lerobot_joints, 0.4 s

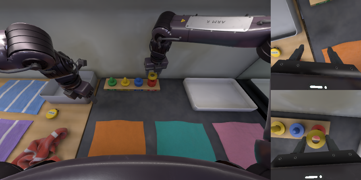R joints 116 23 -113 89 -72 15 146, 563 -101 113, 17 2 -99, 14 -99 0, 58. L joints 138 59 -123 132 -78 19 139, 383 226 131, 9 -3 -100, -34 -94 0, 73. Torso joints 640. Base. Head 0 52. Camera 131 1 524, 61 0 -79, 0 -100 0
{"right_j1.pos": 115.6, "right_j2.pos": 23.5, "right_j3.pos": -113.3, "right_j4.pos": 88.6, "right_j5.pos": -72.3, "right_j6.pos": 15.3, "right_j7.pos": 146.4, "right_grip.pos": 53, "left_j1.pos": 138.3, "left_j2.pos": 58.7, "left_j3.pos": -123.4, "left_j4.pos": 131.9, "left_j5.pos": -77.8, "left_j6.pos": 19.3, "left_j7.pos": 139.3, "left_grip.pos": 66, "t1.pos": 639.9, "forward.pos": 0.0, "left.pos": 0.0, "turn_left.pos": 0.0, "pan.pos": 0.1, "tilt.pos": 52.1}

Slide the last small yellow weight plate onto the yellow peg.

{"right_j1.pos": 113.9, "right_j2.pos": 11.5, "right_j3.pos": -112.4, "right_j4.pos": 80.4, "right_j5.pos": -71.0, "right_j6.pos": 17.2, "right_j7.pos": 147.8, "right_grip.pos": 46, "left_j1.pos": 138.4, "left_j2.pos": 58.7, "left_j3.pos": -123.4, "left_j4.pos": 132.0, "left_j5.pos": -77.8, "left_j6.pos": 19.5, "left_j7.pos": 139.3, "left_grip.pos": 66, "t1.pos": 639.3, "forward.pos": -0.2, "left.pos": 0.0, "turn_left.pos": 0.0, "pan.pos": -0.1, "tilt.pos": 52.0}
